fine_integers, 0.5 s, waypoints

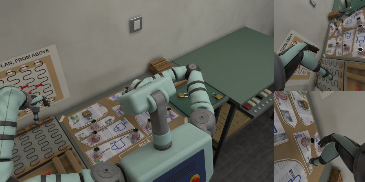R 570 -130 893, 13 -31 -94, 94 35 1, 53, tips 13 7 104, 17 72 106, 3 72 105. L 466 330 1141, 0 0 -100, -77 64 0, 81, tips 13 10 103, 18 -89 104, 3 -90 105. Base. Camera -291 334 1800, 65 -39 -65, -53 -84 -3
57003,-13029,89273,16209,23333,-2642,5285,1268,651,10446,1749,7201,10557,316,7192,10537,46556,32959,114134,-13305,28434,-31,8060,1275,1035,10331,1778,-8906,10425,344,-8955,10524,0,0,0

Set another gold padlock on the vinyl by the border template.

50559,-26396,89529,24028,16400,-4273,5371,1277,660,10444,1747,7189,10557,316,7202,10539,46554,32929,114144,-13305,28425,-4,8060,1275,1035,10331,1779,-8906,10425,344,-8955,10524,9,20,-9
